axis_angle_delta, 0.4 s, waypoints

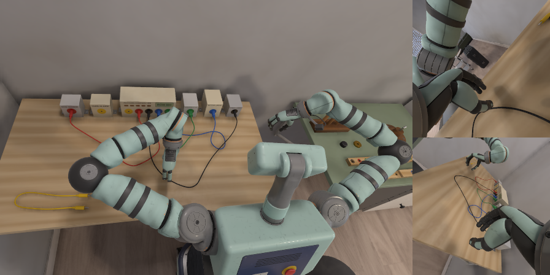R 486 -162 963, 0 0 -100, 24 97 0, 26, tips 13 20 104, 18 59 105, 4 59 105. L 357 282 884, 0 0 -100, 100 -9 0, 26, tips 13 -20 104, 18 -59 105, 3 -59 105. Base. Camera 2 339 1653, 53 -24 -81, -15 -97 19

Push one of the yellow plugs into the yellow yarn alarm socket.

right position: 0.1 0.0 -0.1; gripper: 2.7; thumb: 0.0 -0.1 0.0; index: 0.0 0.0 0.0
left position: -0.4 0.5 -0.2; rotation: 0.78 0.62 -0.11 0.5; gripper: 2.7; thumb: 0.0 0.0 0.0; index: 0.0 0.0 0.0; middle: 0.0 0.0 0.0
base: 0.0 0.0 0.0
